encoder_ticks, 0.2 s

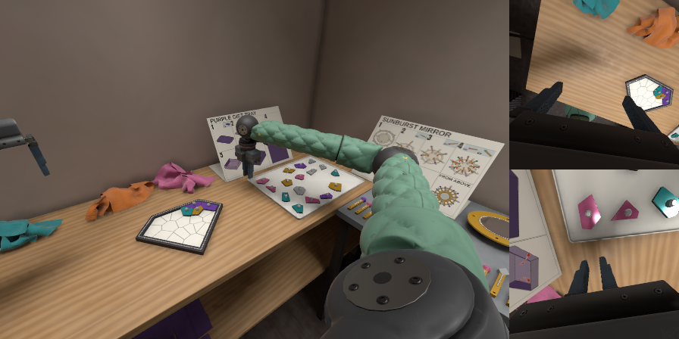R joints 51 78 -47 100 -97 95 113, 685 -646 74, 0 1 -100, -100 9 1, 20. L joints 105 25 -89 92 -77 96 -112, 788 -9 295, 0 0 -100, 0 -100 0, 110. Torso joints 545. Base. Camera 123 -72 550, 59 -64 -49, -74 -68 0
2623,2936,1516,3183,949,3131,3337,20,3240,2336,1034,3099,1176,3144,773,110,545,0,0,2048

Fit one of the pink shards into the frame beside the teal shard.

2604,2965,1517,3149,956,3104,3311,20,3240,2336,1034,3099,1176,3144,773,110,545,0,0,2048
